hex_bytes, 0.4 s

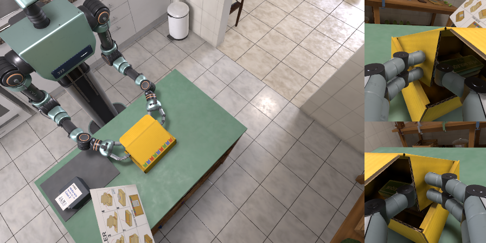R -303 1143 327, 95 22 -21, -25 17 -95, 1, tips 0 -10 144, 12 8 144, -12 9 145. L -147 1146 496, 28 23 -93, -93 -17 -32, 0, tips 0 9 144, 12 -8 144, -12 -9 145. Base. Camera 1251, -1 91 41, 100 1 0

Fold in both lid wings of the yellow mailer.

800800800800800800FCD8006B88C18008928298008CC8517F78008028098077FDFDA80093A8B680076A82A800719862800800800
